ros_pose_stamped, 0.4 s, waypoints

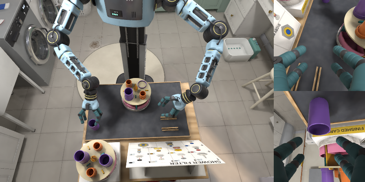R 637 -117 135, 68 0 -73, 0 100 0, 60, tips 19 -38 131, 19 38 131, -19 37 131, -19 -38 131. L 524 280 166, 26 -66 -71, -93 -36 0, 47, tips 19 32 131, 19 -32 131, -19 -31 131, -19 31 131. Base. Camera 886 197 1034, -47 -8 -88, -15 99 -1
right_pose: {position: {x: 0.6371, y: -0.1172, z: 0.1351}, orientation: {x: 0.001, y: 0.930, z: 0.000, w: 0.367}}
right_gripper: {position: 0.0596}
right_thumb: {thumb_x: 0.0186, thumb_y: -0.0379, thumb_z: 0.1310}
right_index: {index_x: 0.0186, index_y: 0.0379, index_z: 0.1311}
right_middle: {middle_x: -0.0186, middle_y: 0.0375, middle_z: 0.1309}
right_ring: {ring_x: -0.0186, ring_y: -0.0380, ring_z: 0.1311}
left_pose: {position: {x: 0.5242, y: 0.2796, z: 0.1664}, orientation: {x: 0.762, y: -0.522, z: 0.316, w: 0.216}}
left_gripper: {position: 0.0475}
left_thumb: {thumb_x: 0.0190, thumb_y: 0.0321, thumb_z: 0.1309}
left_index: {index_x: 0.0186, index_y: -0.0316, index_z: 0.1311}
left_middle: {middle_x: -0.0186, middle_y: -0.0312, middle_z: 0.1312}
left_ring: {ring_x: -0.0186, ring_y: 0.0311, ring_z: 0.1310}
base: {forward: 0.0000, left: 0.0000, turn_left: 0.000}

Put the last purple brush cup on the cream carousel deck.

right_pose: {position: {x: 0.6462, y: -0.1173, z: 0.1001}, orientation: {x: 0.002, y: 0.930, z: -0.001, w: 0.368}}
right_gripper: {position: 0.0597}
right_thumb: {thumb_x: 0.0186, thumb_y: -0.0378, thumb_z: 0.1306}
right_index: {index_x: 0.0186, index_y: 0.0381, index_z: 0.1307}
right_middle: {middle_x: -0.0186, middle_y: 0.0378, middle_z: 0.1309}
right_ring: {ring_x: -0.0186, ring_y: -0.0385, ring_z: 0.1310}
left_pose: {position: {x: 0.5244, y: 0.2798, z: 0.1663}, orientation: {x: 0.762, y: -0.522, z: 0.316, w: 0.217}}
left_gripper: {position: 0.0472}
left_thumb: {thumb_x: 0.0190, thumb_y: 0.0319, thumb_z: 0.1309}
left_index: {index_x: 0.0186, index_y: -0.0317, index_z: 0.1315}
left_middle: {middle_x: -0.0186, middle_y: -0.0310, middle_z: 0.1312}
left_ring: {ring_x: -0.0186, ring_y: 0.0309, ring_z: 0.1311}
base: {forward: -0.0001, left: 0.0000, turn_left: 0.000}
